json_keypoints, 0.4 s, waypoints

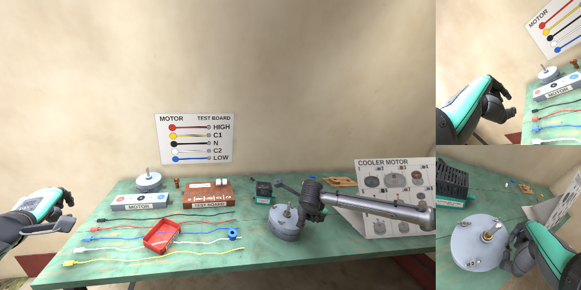R 536 -365 889, 1 3 -100, 61 -79 -2, 11, tips 18 29 106, 18 65 108, 7 44 74, -10 41 65, -21 40 59. L 516 378 1030, 55 14 -82, -79 -21 -57, 9, tips 15 -29 125, 15 -63 125, 6 -44 74, -10 -40 66, -21 -39 60. Base. Camera 136 -9 1368, 93 -9 -37, -9 -100 1
{"right": {"points": [534.9, -368.2, 1009.3, 526.0, -352.3, 889.7, 545.1, -376.9, 889.1], "thumb": [18.0, 28.6, 106.5], "index": [18.0, 65.3, 108.2], "middle": [6.5, 44.0, 73.9], "ring": [-10.2, 41.1, 65.0], "little": [-21.4, 39.6, 58.9]}, "left": {"points": [449.9, 360.4, 1129.1, 504.3, 374.5, 1022.1, 527.5, 380.7, 1038.7], "thumb": [14.9, -29.3, 124.6], "index": [15.4, -63.5, 125.4], "middle": [6.2, -43.6, 74.5], "ring": [-9.5, -40.3, 66.5], "little": [-21.3, -38.8, 60.0]}, "base": [0.0, 0.0, 0.000]}

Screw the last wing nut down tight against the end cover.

{"right": {"points": [534.3, -367.3, 1096.9, 525.5, -351.5, 977.3, 544.4, -375.8, 976.7], "thumb": [17.9, 28.5, 106.4], "index": [17.7, 66.2, 107.7], "middle": [6.5, 44.0, 74.0], "ring": [-10.3, 40.6, 65.6], "little": [-21.0, 39.6, 58.9]}, "left": {"points": [449.8, 360.5, 1129.1, 503.9, 374.5, 1021.8, 527.8, 380.9, 1038.9], "thumb": [14.9, -29.1, 124.6], "index": [14.9, -63.4, 125.5], "middle": [6.1, -43.4, 73.6], "ring": [-9.5, -40.3, 66.0], "little": [-21.1, -38.7, 59.9]}}
